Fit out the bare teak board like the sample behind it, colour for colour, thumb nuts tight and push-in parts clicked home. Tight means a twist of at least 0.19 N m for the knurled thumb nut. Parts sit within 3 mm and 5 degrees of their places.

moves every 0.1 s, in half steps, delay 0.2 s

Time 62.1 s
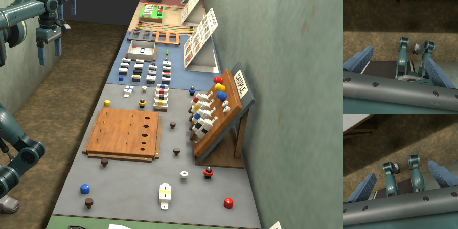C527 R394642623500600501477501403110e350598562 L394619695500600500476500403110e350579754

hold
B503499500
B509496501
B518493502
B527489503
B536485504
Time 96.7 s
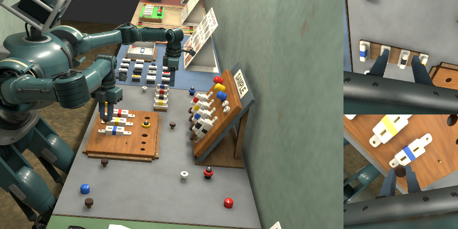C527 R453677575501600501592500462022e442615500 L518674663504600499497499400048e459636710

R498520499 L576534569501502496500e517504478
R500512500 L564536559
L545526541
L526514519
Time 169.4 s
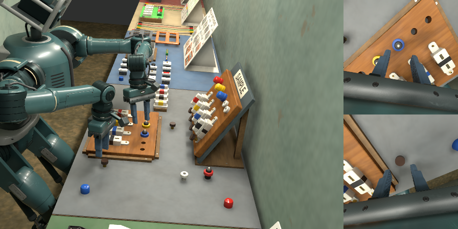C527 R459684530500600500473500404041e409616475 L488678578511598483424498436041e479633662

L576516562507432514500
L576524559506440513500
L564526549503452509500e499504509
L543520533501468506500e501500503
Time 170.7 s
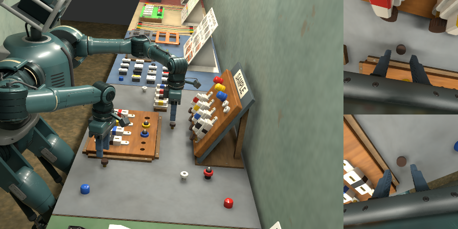C527 R459685531500600500473500404041e409615475 L516685600500600499496499400041e479635666

R502530497 L500524500500498500460
R501522498
R500514500
R500506500
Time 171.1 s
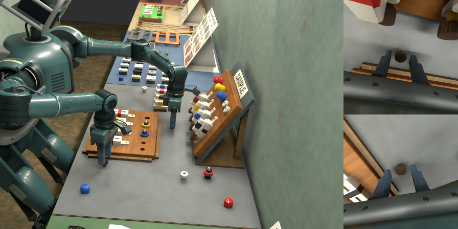C527 R461691529500600500473500404041e411618475 L517693600500600499497499400034e479639666

L500500500
hold
R500500500500500500460
hold
hold
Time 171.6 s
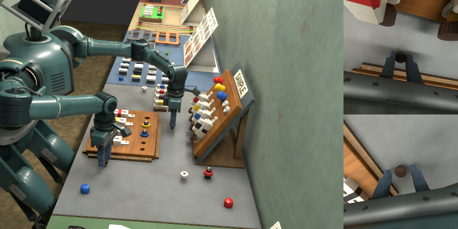C527 R461693529500600500473500404041e411618475 L517693600500600499497499400022e479639666

hold
hold
hold
hold
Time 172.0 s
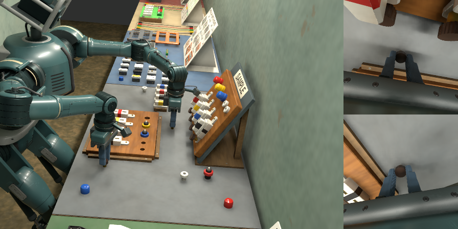C527 R461693529500600500473500404022e411618475 L517693600500600499497499400022e479639666

hold
R495482511500488500500 L486486503500498500500
R491462525500472500500 L468470505500492500500
R484442547500446500500 L444454509500482500500
R480434563500422500500 L423446512500474500500
R474446572500406500500 L412444514500468500500e492468538
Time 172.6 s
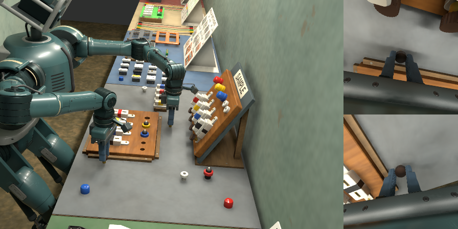C527 R460689532500600500483500402022e411617476 L513690600500600499499499400022e479638668

R473466573499400502500 L409442514499464502500
R474486572499404502500e548478532 L407442513501464503500
R476502566502414501500e546482535 L406444515501464503500
R481518550502438501500 L407454513499462502500
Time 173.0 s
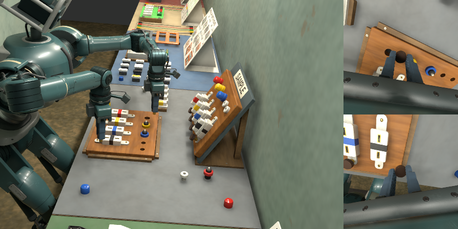C527 R454677547501600500548500413022e418611481 L495677603501600498522498403022e477632677

R488528533500462500500 L409468514499462502500
R496524517500482500500 L407490513501462503500
R499518504 L407512513502462501500
R501510498 L410534513500466500500
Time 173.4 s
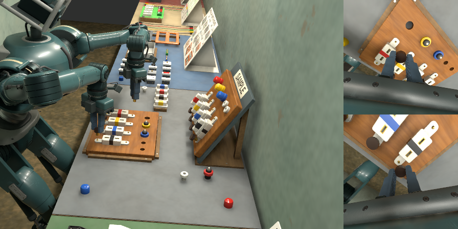C527 R450680559500600500584500446022e427609488 L475667607500600498548498413022e475626682

L416548512499472502500
R500500500 L436554510501480503500
L460552507501488503500
L480538501499494502500
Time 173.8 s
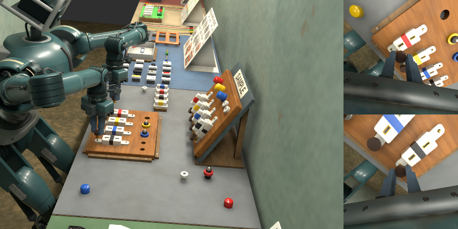C527 R450682559500600500585500448022e429610488 L455674610501600499569499428022e475626683

L493524500
L500512500
hold
hold
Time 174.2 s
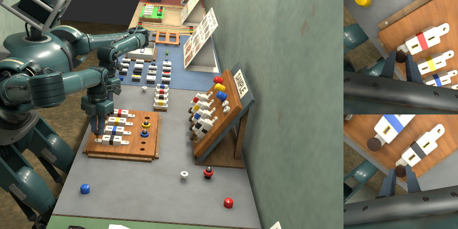C527 R450682559500600500585500448022e429610488 L449682610499600498573499432022e475630682

hold
R500506500503500499500 L501502498503500499500
R498510499 L501508498
R498512499 L501510498
R499512502501508498500 L500510500501508498500
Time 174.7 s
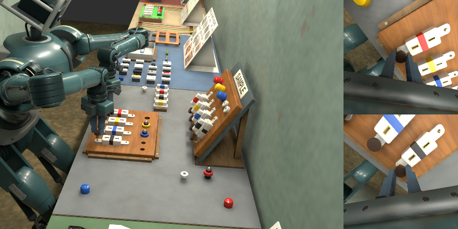C527 R450683559500600501585500448022e428611488 L449683610499600499573500432022e475631681

R500506500501548498500 L500508500500548500500e500498500
R500504500502594501500 L500504500502592501500e501506498
R500504500502614501500 L500502500502612501500
R500504500502618501500e497482508 L500502500502616501500
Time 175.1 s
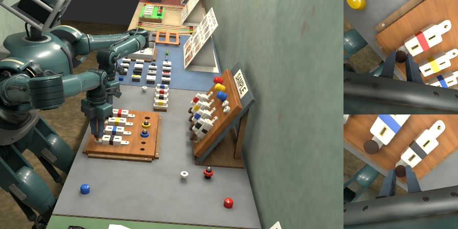C527 R450685559501600502576500435022e428611488 L449685610500600500562500421022e476631681

R500504500502618501500 L500502500502616501500
R499504502502618501500e499482509 L500502500502618501500
R499504502502618501500 L500502500502618501500
R499504502502618501500e499482509 L500502500502616501500e500504500
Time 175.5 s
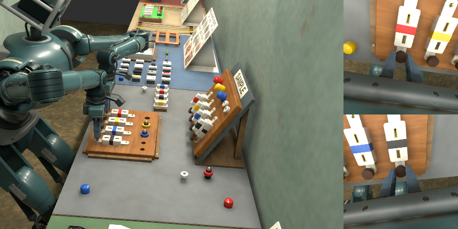C527 R450685559501600501498501400022e428607489 L449685610501600499481499402022e476634681

R499504502502618501500 L500502500502616501500
R499504502503618499500e496482509 L500502500503616499500
R500504500503618499500 L500502500501616498500
R500504500502618501500e495480511 L500502500500616500500
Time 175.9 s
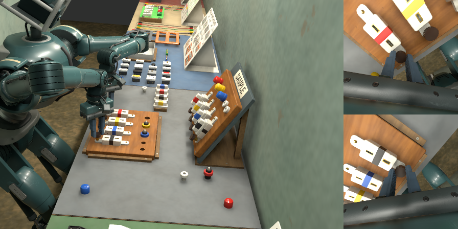C527 R450685559501600500421500439022e428603492 L449685610500600498412499453022e476635682

R502504501502618501500 L500502500500616500500
R502504501500618500500e496476514 L500502500500616500500
R502504501500618500500 L500502500500616500500
R502504501500618500500 L500502500500616500500
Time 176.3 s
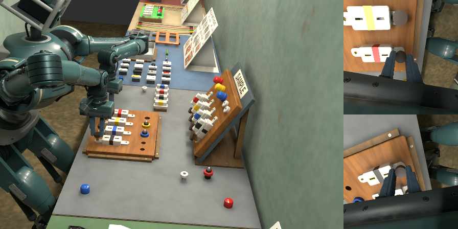C527 R450685559500600500403500524022e427599494 L449685610499600498407500538022e476638682

R502504501501618498500e498494503 L500502500500618500500e501502498
R502504501501618498500 L500502500500618500500
R502504501502618501500e501502498 L500502500500616500500
R502504501502618501500 L500502500500616500500
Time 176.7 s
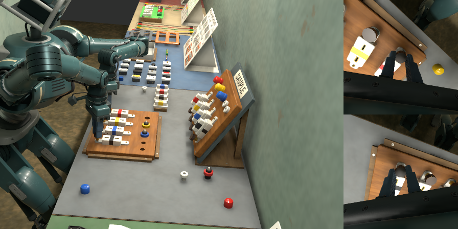C527 R450685559500600500458500591022e426595496 L449685610499600498470501595022e476639681

R500504500501618498500e501506496 L500502500500616500500
R501504498500618500500 L500502500500616500500
R501504498502618501500e502508494 L500502500500616500500
R501504498500618500500 L500502500500616500500
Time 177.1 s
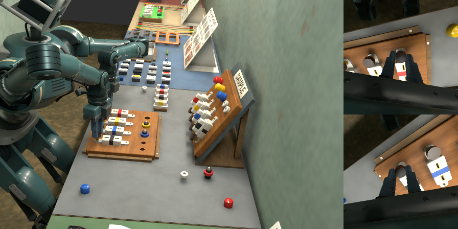C527 R450685559500600501544499590022e425595496 L449685610499600499555502584022e476640681

R501504498500618500500 L500502500502616501500
R501502498500610500500 L500502500500608500500
R501502498500568500500 L500502500500566500500
R501502498500524500500
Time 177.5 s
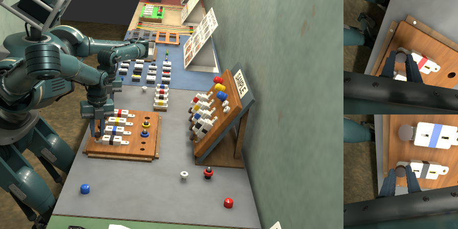C527 R450685559500600501598500521022e425593497 L449685610499600500599501511022e476642680

L500502500500504500500
hold
hold
R500502500500450500511 L500500500500448500510
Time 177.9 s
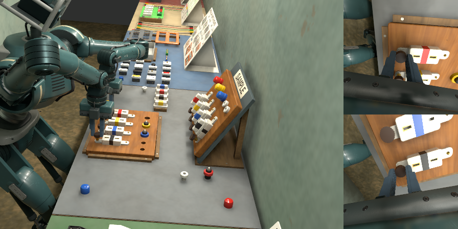C527 R450685559500600501600500490022e424591498 L449685610499600499598500481022e476643680

R501500503498400499500 L502498501498398499500e498486506
R501500503498384499500 L502498501498384499500
R499500502500382500500 L499500502498384499500
R498500499500382500500 L500500500500382500500
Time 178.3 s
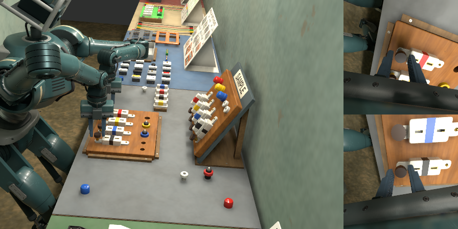C527 R450685559500600501596499527033e425594497 L449685610499600499598501518032e476642680

R501500498498382499500e500524488 L501500498500382500500
R500500500498382499500 L500500500500382500500e502488501
R500498500500384500500e502522489 L500500500500382500500
R500498500499384502500 L500498500500382500500
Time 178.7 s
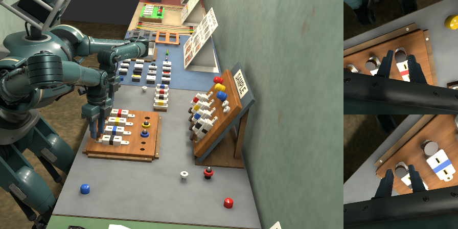C527 R450685559500600501539499592033e427600493 L449685610500600499548501588032e476641681

R500502500500382500500 L500500500500382500500
R500502500500382500500e503520492 L500502500500384500500
R500500500500382500500 L500500500500384500500
R500500500500382500500e505518496 L500500500498382499500
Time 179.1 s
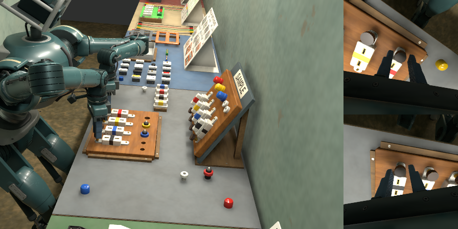C527 R450685559500600501452500588033e428605491 L449685610500600499461501592032e476638681

R500500500500384500500 L500500500498382499500
R500500500500384500500e503514495 L500500500499382502500
R500502500500382500500 L500500500499382502500
R500500500500382500500 L500500500500382500500
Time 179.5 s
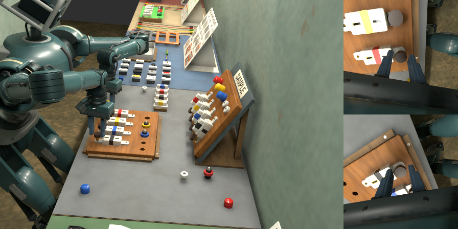C527 R450685559500600501402500517033e429609489 L449685610500600499404501527032e476636681

R500500500500382500500e502512497 L500500500500384500500
R500500500500382500500 L500500500500384500500
R500500500500384500500 L500500500499382502500
R500500500500384500500e503512499 L500500500499382502500
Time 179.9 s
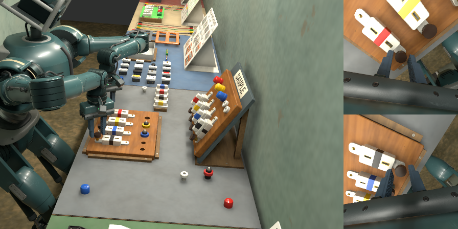C527 R450685559500600501425501434033e429612488 L449685610500600499419499442032e476635681

R500500500498382499500 L500500500500382500500
R500500500498382499500 L500500500500382500500e499484502
R500502500499400502483 L500500500500400500483
R500500500499482502500 L500500500500482500500
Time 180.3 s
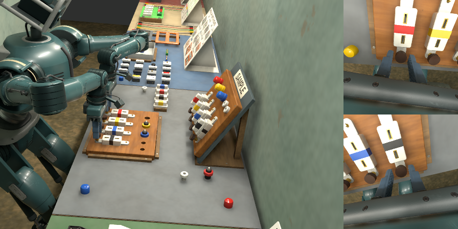C527 R450685559500600501505501400033e430615487 L449685610500600499495499400032e476633682

R502500501500570500500e499488504 L500500500500570500500
R499500502501610498500 L500500500500610500500
R499500502501618498500e497484505 L500500500500618500500
R499500502502618501500 L500500500500618500493
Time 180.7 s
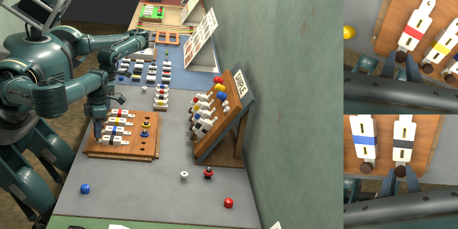C527 R450685559500600500520500402022e430616487 L449685610500600499511499401022e476632682

R499500502502618501493e497484505 L499500502500618500500
R499500502500618500500 L499500502500618500500
R501500503500618500500 L499500502500618500500
R501500503501618498504e497484505 L501500503501618498500e501504498
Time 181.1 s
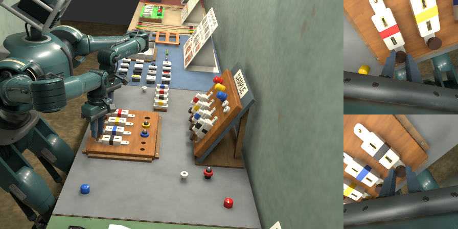C527 R450685559500600501436500423022e430612488 L449685610500600499429499430022e476635681

R501500503501616498500 L501500503501618498500
R501500503500618500500e497482505 L501500503501618498500
R501500503500618500500 L501500503501618498500
R501500503501618498500e496482507 L502500501501616498500
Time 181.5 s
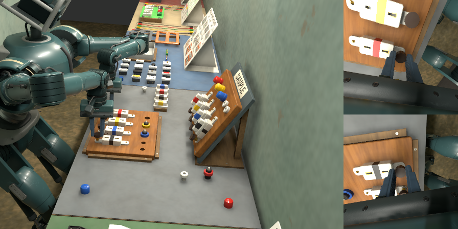C527 R450685559500600500400500501022e429609489 L449685610499600498401500512022e476637681

R501500503501618498500 L502500501501616498500
R501500503501616498500e496480509 L502500501501618498500
R501500503500618500500 L502500501501618498500
R501500503500618500500 L502500501500616500500
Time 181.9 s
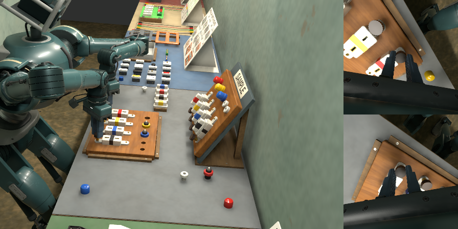C527 R450685559500600501439499579022e428606490 L449685610499600499447501585022e476639681

R501500503500618500500e496476514 L502500501500618500500e500500500
R502500501500618500500 L502500501500618500500
R502500501500616500500 L501500498500618500500
R502500501500616500500e496472517 L501500498500618500500
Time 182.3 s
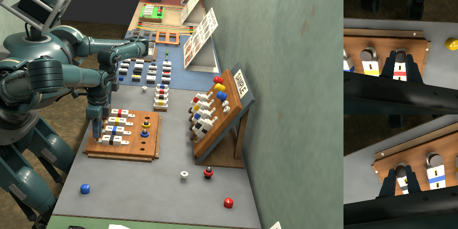C527 R450685559500600501524499597022e427601493 L449685610499600499533501594022e476640681

R502500501500618500500 L501500498498618499500
R500500500500618500500 L501500498498618499500
R500500500500610500500 L501500498500608500500
R500500500500568500500 L500500500500568500500
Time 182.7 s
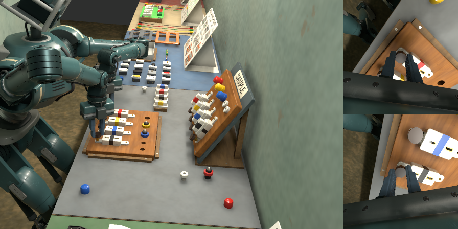C527 R450685559500600501591500542022e426595496 L449685610499600499594501533022e476642681

R500500500500524500500
hold
hold
R500500500500450500510e502508497 L500500500500450500510
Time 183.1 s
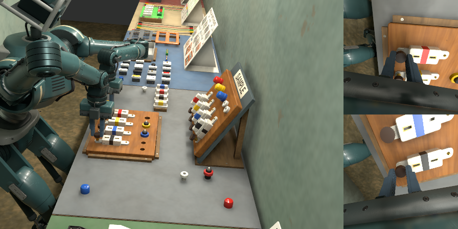C527 R450685559500600501600500490022e425592498 L449685610499600499598500481022e476643681

R500500500500400500500 L500500500500400500500
R500500500500382500500 L500500500500384500500e500490500
R500500500500382500500e505526484 L500500500500384500500
R500500500500384500500 L500500500500382500500
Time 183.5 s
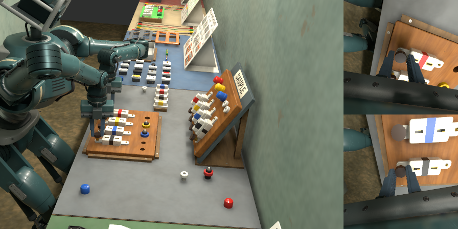C527 R450685559500600501596500527022e426595496 L449685610499600499598501518032e476642681

R501502503500382500500 L500500500500382500500
R500502500500382500500e507520490 L501500498500382500500
R500500500500384500500 L500500500500382500500
R500500500500382500500 L500500500500382500500
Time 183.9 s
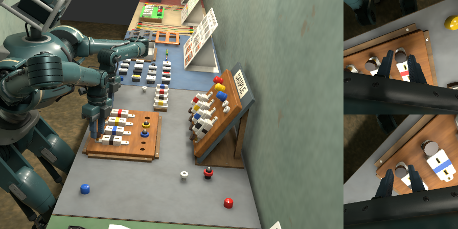C527 R450685559500600501539499592032e427601493 L449685610499600499547501588032e476640681

R500500500500382500500e504520491 L500500500500384500500
R500500500500382500500 L500500500500382500500
R500500500500384500500e503516492 L500500500500382500500
R500500500500382500500 L500500500500382500500
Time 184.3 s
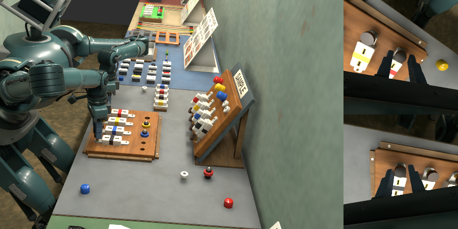C527 R450685559500600501452499588032e428605491 L449685610499600499461501592032e476639681

R500500500500382500500e502512497 L500500500500382500500e500486500
R500500500500382500500 L500500500500384500500
R500500500500382500500 L500500500500382500500
R500500500500384500500 L500500500500382500500
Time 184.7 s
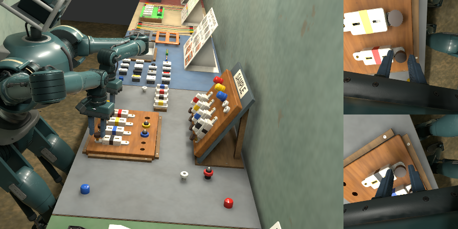C527 R450685559500600501402500518032e429608490 L449685610500600499404500527032e476637681

R500500500500384500500e502512497 L500500500500382500500
R500500500500382500500 L500500500499382502500
R500500500499382502500 L500500500499384502500
R500500500500382500500e503512499 L500500500500384500500
